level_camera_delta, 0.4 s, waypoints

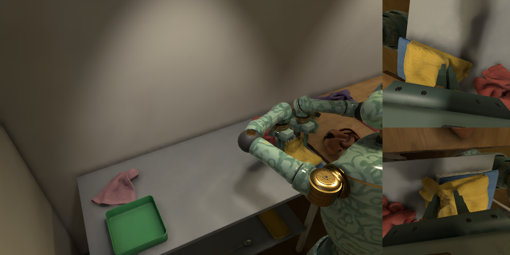R 507 1057 1110, 9 98 -19, 52 -21 -83, 35. L 388 1043 1048, 9 98 -18, -52 20 83, 4. Base. Camera 1152, -4 64 77, 100 6 0

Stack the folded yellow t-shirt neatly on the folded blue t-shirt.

R499500500500500500493 L500500500500500500498 B500500500
